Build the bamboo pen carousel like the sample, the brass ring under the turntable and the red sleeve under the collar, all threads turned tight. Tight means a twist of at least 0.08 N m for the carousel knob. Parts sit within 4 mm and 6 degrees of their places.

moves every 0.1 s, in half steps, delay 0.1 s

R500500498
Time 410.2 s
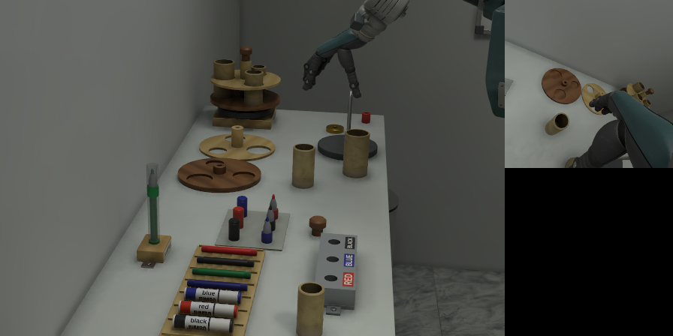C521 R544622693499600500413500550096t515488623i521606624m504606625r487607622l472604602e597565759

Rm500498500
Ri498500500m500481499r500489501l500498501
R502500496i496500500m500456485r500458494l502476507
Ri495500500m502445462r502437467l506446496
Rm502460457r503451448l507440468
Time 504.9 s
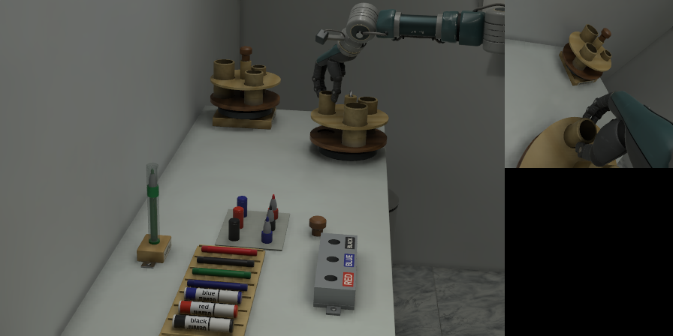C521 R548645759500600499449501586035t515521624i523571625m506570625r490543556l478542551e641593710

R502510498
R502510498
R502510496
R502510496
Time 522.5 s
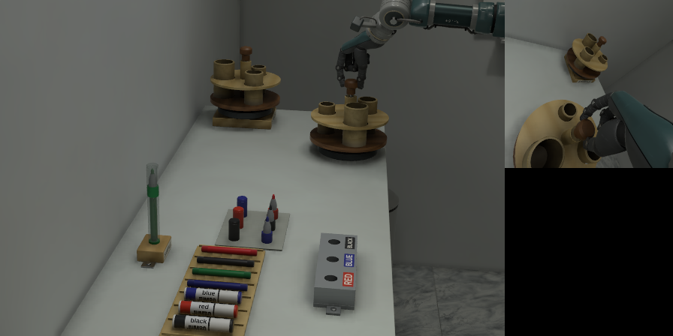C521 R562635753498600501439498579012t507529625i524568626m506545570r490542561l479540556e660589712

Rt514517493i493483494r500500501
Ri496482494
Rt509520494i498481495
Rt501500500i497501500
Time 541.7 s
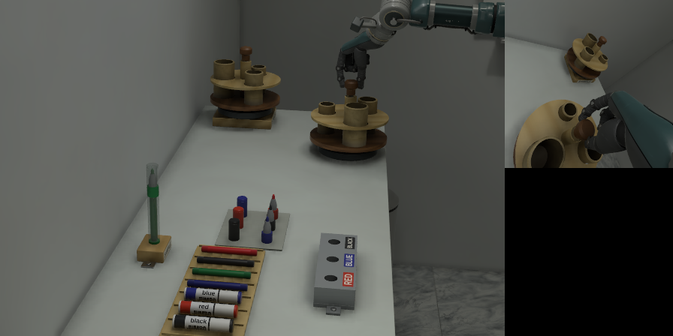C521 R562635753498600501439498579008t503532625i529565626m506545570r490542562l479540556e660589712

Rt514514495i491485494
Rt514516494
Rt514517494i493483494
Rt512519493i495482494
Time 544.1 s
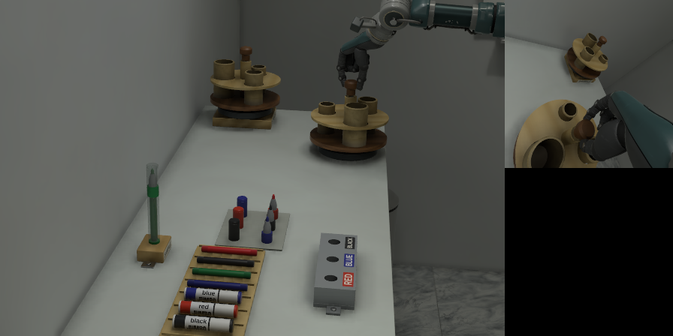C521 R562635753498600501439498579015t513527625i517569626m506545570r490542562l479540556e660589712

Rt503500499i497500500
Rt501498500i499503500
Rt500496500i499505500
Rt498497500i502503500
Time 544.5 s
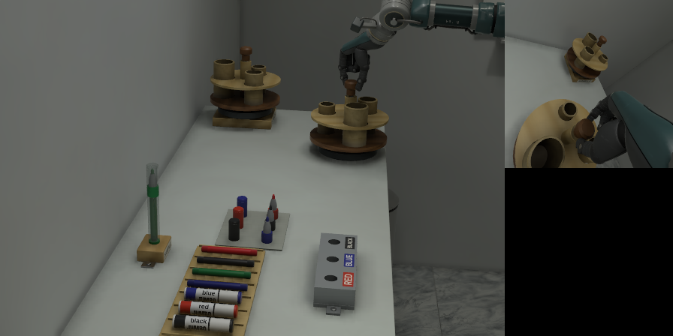C521 R562635752499600501439498579019t516525625i514573626m506545570r490542562l479540556e660589712

Rt490499500i508501500
Rt484504500i515496500
Rt482509500i516492500
Rt489510499i511491499
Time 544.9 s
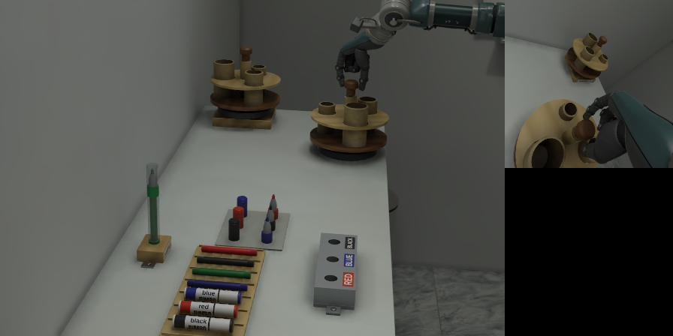C521 R562635752499600501439498579016t500527625i529570626m506545570r490542562l479540556e660589712

Rt500512499i501489498
Rt510515499i493485497
Rt514516498i491483495
Rt515510499i492486496
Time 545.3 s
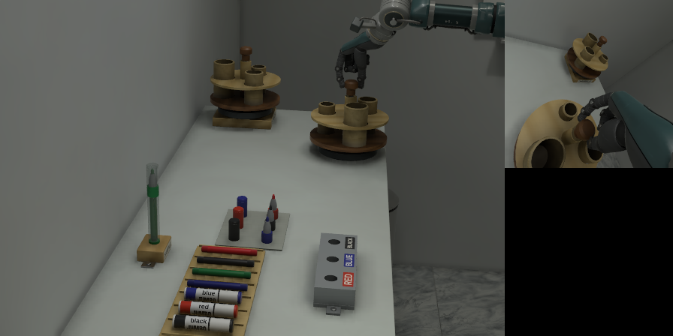C521 R562635752498600501439498579003t499536624i531563626m506545570r490542562l479540556e660589712

Rt515510499
Rt515510498i491486495
Rt515512496i491486494
Rt515514495i491485494
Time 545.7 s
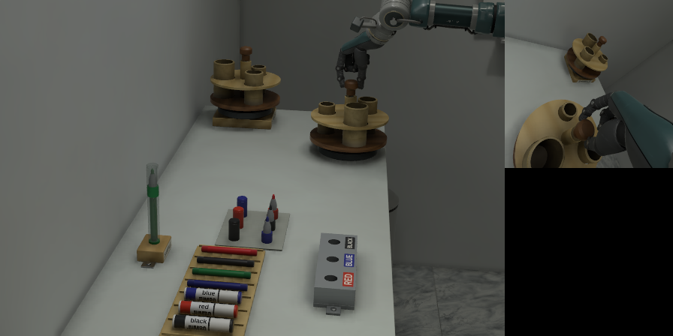C521 R562635753498600501439498579009t504531625i527566626m506545570r490542562l479540556e660589712

Rt515516494i492484494
Rt514517494i493483494
Ri495482494
Rt510520494i498481495
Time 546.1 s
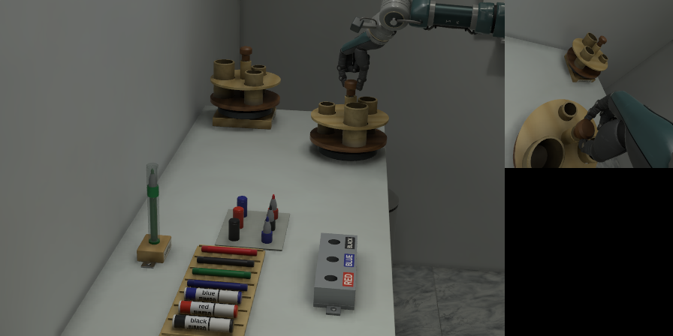C521 R562635753498600501439498579015t515528625i516570626m506545570r490542562l479540556e660589712

Rt502499499i498501500
Rt500496499i499504500
Rt498496500i500504500
Rt493498500i505502500
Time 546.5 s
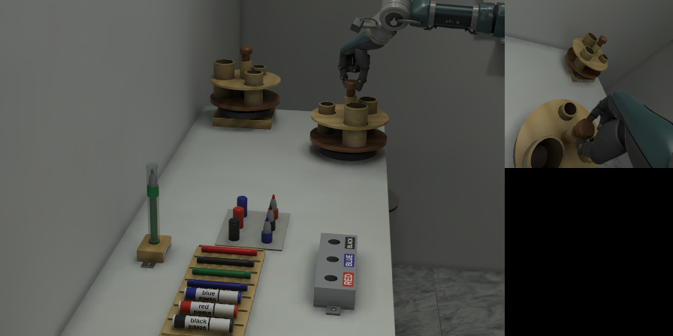C521 R562635752498600501439498579020t516524624i514573626m506545570r490542562l479540556e660589712

Rt486502500i513498500
Rt482507500i517493500
Rt485509500i515492500
Rt495511500i505490499
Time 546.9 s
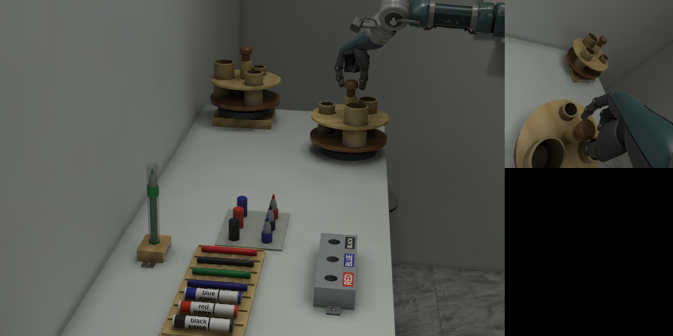C521 R562635752498600501439498579013t497528625i532568626m506545570r490542562l479540556e660589712

Rt507514499i495487497
Rt514517498i491483495
Rt516510499i492486496
Ri492487496
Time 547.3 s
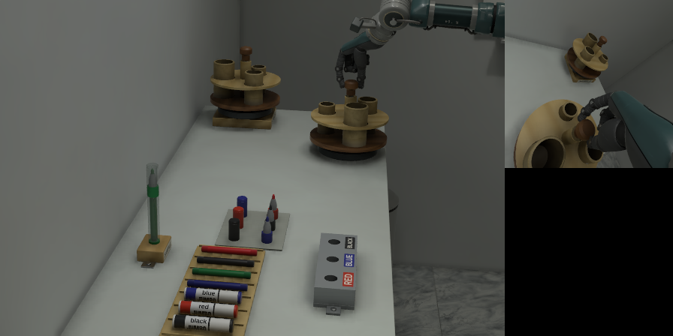C521 R562635753498600501439498579003t500536624i532563625m506545570r490542562l479540556e660589712

Rt515510498i491486495
Rt514512497i491486495
Rt515514495i491485494
Rt515515495i492484494
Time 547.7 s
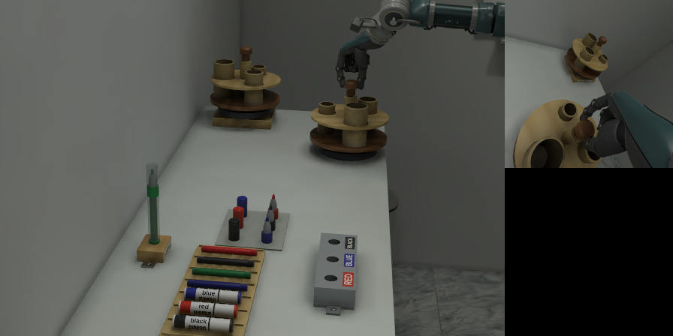C521 R562635753498600501439498579011t505530625i525568626m506545570r490542562l479540556e660589712

Rt514517494i493483494
Rt512518493i495482494
Rt510519493
Rt503500499i497500500
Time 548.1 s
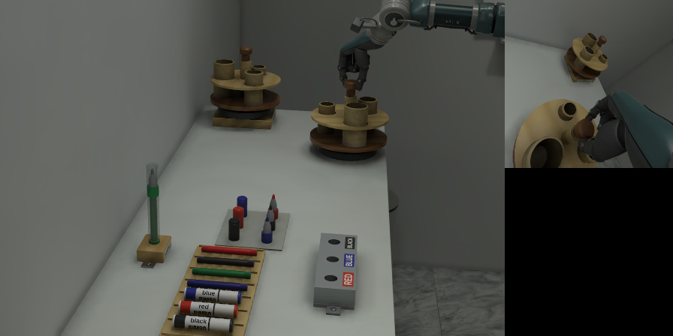C521 R562635753498600501439498579015t515528625i516570626m506545570r490542562l479540556e660589712

Rt501497500i498503500
Rt501496500i499505500
Rt497497500i503503500
Rt489500500i510500500
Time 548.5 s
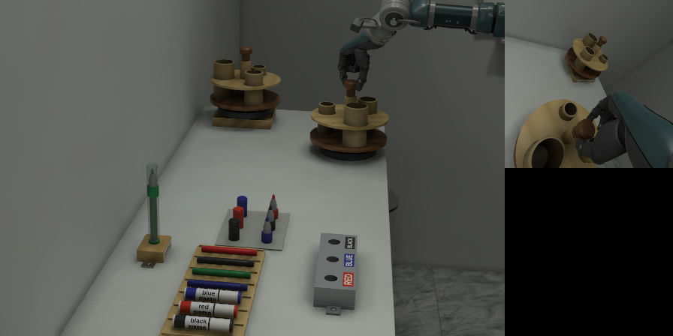C521 R562635752498600501439498579021t516524624i515574626m506545570r490542562l479540556e660589712

Rt483505500i516495500
Rt483509500i516491500
Rt491510499i509490499
Rt502513499i499488498
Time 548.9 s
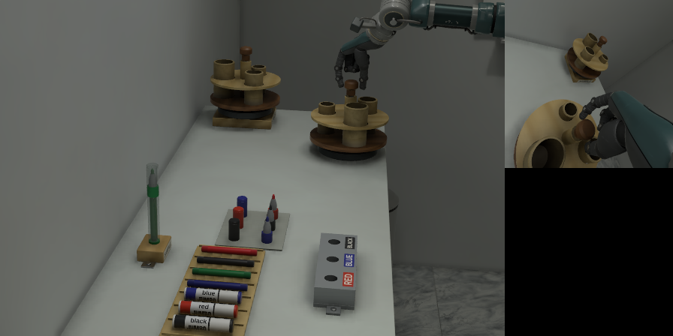C521 R562635752498600501439498579009t496531624i534566626m506545570r490542562l479540556e660589712

Rt511516499i492484496
Rt513516498i490483495
Rt515510499i491487496
hold
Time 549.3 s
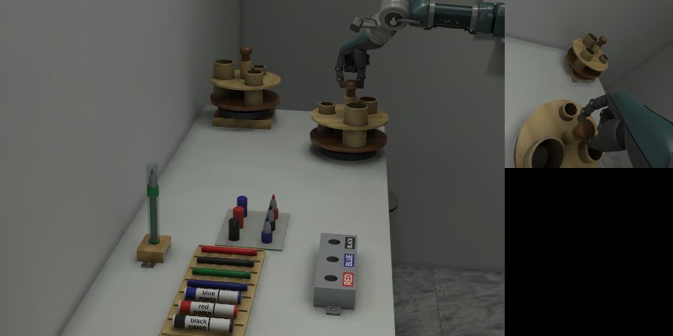C521 R562635752498600501439498579004t499535624i531564626m506545570r490542562l479540556e660589712

Rt516511498i492486495
Rt516513496i492485494
Rt516514495i492485494
Rt515516494i492483494
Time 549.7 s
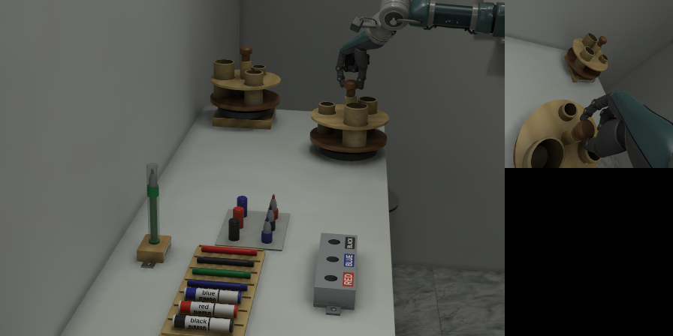C521 R562635753498600501439498579012t506530625i525568626m506545570r490542562l479540556e660589712

Rt513518494i493482494
Rt511519493i495481494
Rt509520493
Rt502498499i498502500
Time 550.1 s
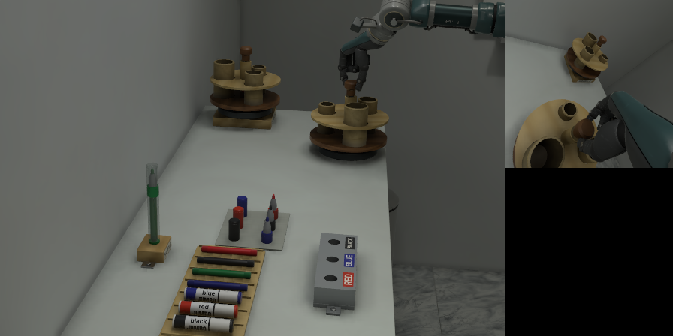C521 R562635753499600501439498579015t517528625i514569625m506545570r490542562l479540556e660589712

Rt500495499i500505500
Rt498496500
Rt492498500i507502500
Rt484503500i514497500
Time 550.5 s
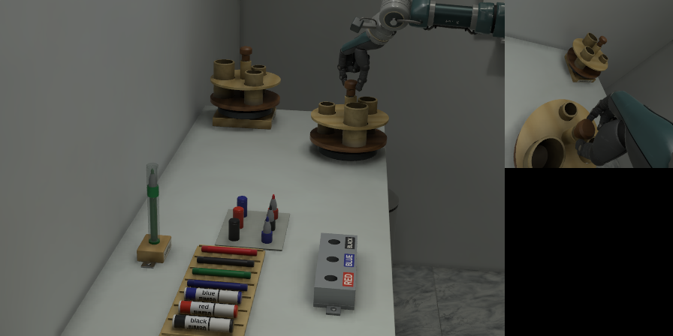C521 R562635752498600501439498579021t514523624i516574626m506545570r490542562l479540556e660589712

Rt481508500i517492500
Rt487510500i513491500
Rt498512500i503490499
Rt509515499i494486497
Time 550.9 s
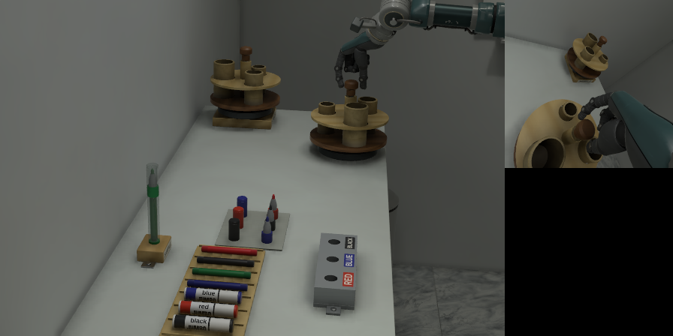C521 R562635752498600501439498579007t496533624i534565626m506545570r490542562l479540556e660589712

Rt514517498i490483495
Rt516510499i492486496
Ri492486496
Rt515510498i492486495
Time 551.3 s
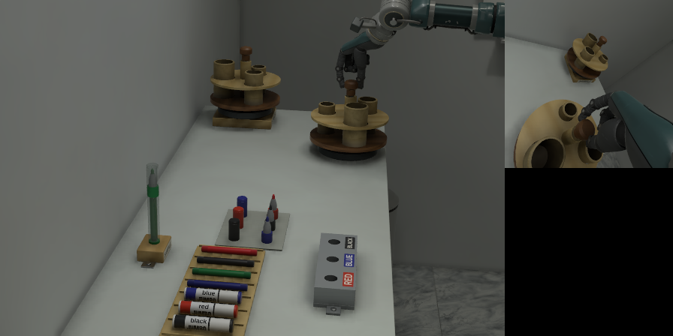C521 R562635753498600501439498579006t502534625i530565626m506545570r490542562l479540556e660589712

Rt513512496i491485494
Rt514514495i491484494
Rt514516494i492483494
Rt514517494i494482494
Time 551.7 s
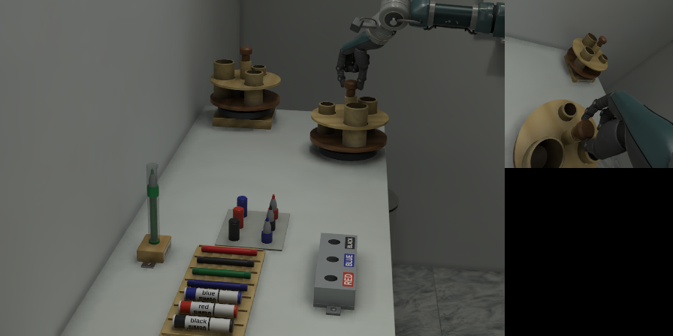C521 R562635753498600501439498579013t509529625i522569626m506545570r490542562l479540556e660589712

Rt512519493i496482494
hold
Rt502500499i498501499
Rt500496500i498504500
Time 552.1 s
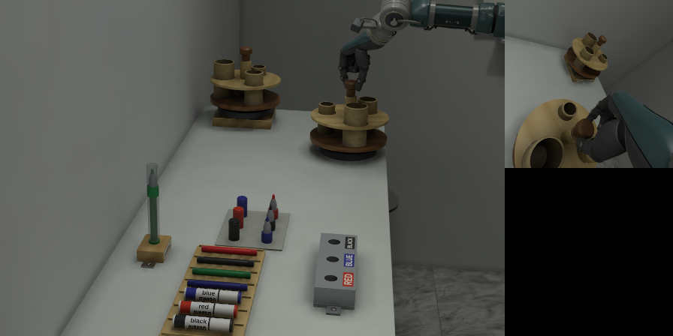C521 R562635753499600501439498579015t517527625i515570625m506545570r490542562l479540556e660589712

Rt500496500i499504500
Rt495497500i504502500
R502500498t487501500i511499500
Rt482506500i517494500
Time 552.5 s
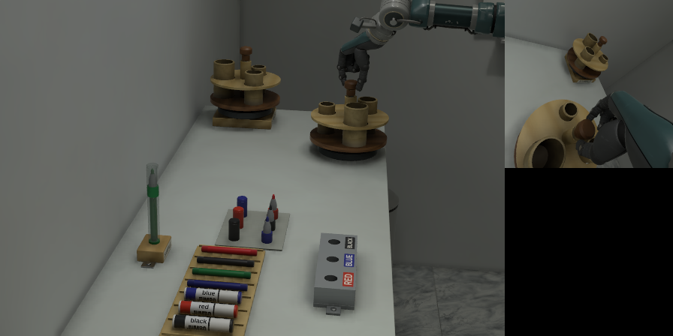C521 R562635752498600501439498579021t511523625i519574626m506545570r490542562l479540556e660589712

Rt484509499i516491500
Rt493510499i507490499
Rt505513500i497487498
Rt513516499i491484496
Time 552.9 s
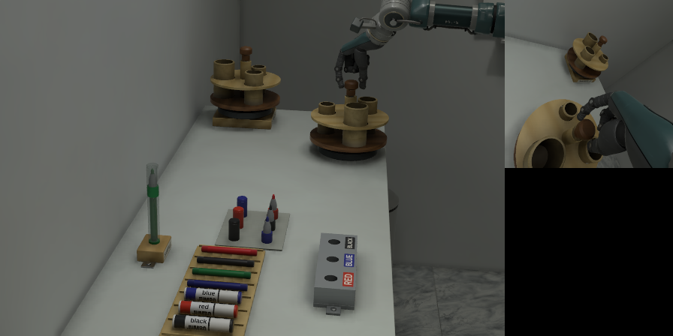C521 R562635752498600501439498579004t498535624i533563625m506545570r490542562l479540556e660589712

Rt516511499i491486496
hold
Ri492486495
Rt514512497i491486495
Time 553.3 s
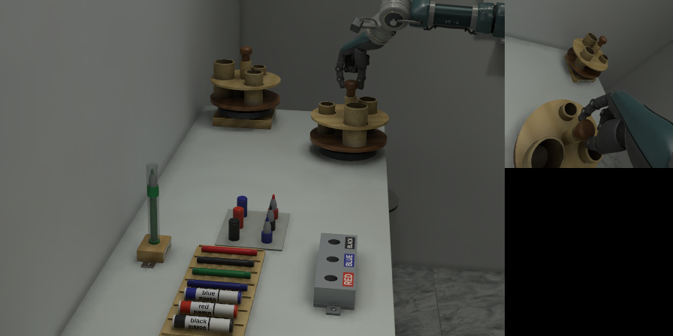C521 R562635753498600501439498579007t502533625i530565626m506545570r490542562l479540556e660589712

R502498496t515513496i491485494
Rt515515495i491484494
Rt515517494i493483494
Rt513518493i494482494
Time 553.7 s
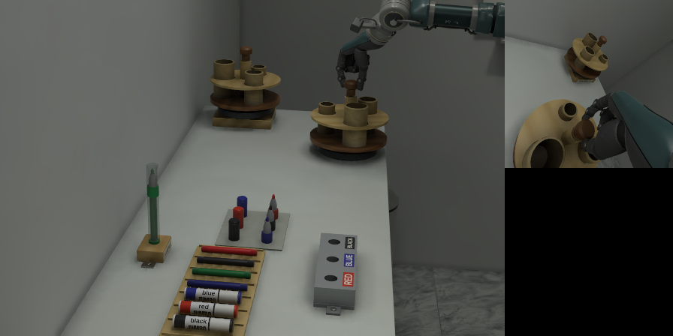C521 R562635753498600501439498579014t510528625i521569626m506545570r490542562l479540556e660589712

hold
Rt503500499i496500500
Rt500498500i498502500
Rt500496500i499504500
